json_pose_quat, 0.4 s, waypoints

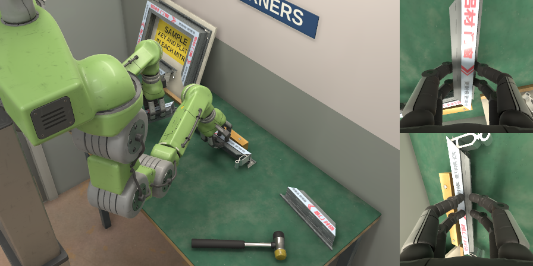R 565 15 57, 42 1 -91, -91 -1 -42, 7, tips 18 -10 147, 18 12 147, -18 14 147, -18 -10 147. L 450 238 85, 1 1 -100, 27 96 1, 14, tips 19 15 146, 18 -15 146, -18 -16 146, -18 15 146. Base. Camera -201 -809 1119, 47 57 -68, 77 -63 0
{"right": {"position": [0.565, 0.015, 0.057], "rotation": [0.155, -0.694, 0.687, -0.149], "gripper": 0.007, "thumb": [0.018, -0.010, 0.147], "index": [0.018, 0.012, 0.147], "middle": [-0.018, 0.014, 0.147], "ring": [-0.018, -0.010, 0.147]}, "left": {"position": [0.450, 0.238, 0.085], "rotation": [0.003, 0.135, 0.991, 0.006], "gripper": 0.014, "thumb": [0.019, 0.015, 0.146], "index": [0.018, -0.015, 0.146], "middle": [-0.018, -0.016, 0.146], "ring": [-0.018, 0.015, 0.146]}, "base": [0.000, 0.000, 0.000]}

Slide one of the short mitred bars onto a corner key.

{"right": {"position": [0.571, 0.014, 0.053], "rotation": [0.155, -0.693, 0.687, -0.153], "gripper": 0.005, "index": [0.018, 0.011, 0.146], "middle": [-0.018, 0.008, 0.147]}, "left": {"position": [0.438, 0.208, 0.044], "rotation": [0.001, -0.004, 1.000, 0.002], "gripper": 0.000, "thumb": [0.019, -0.010, 0.132], "index": [0.018, 0.022, 0.126], "middle": [-0.018, 0.019, 0.126], "ring": [-0.018, -0.022, 0.124]}}
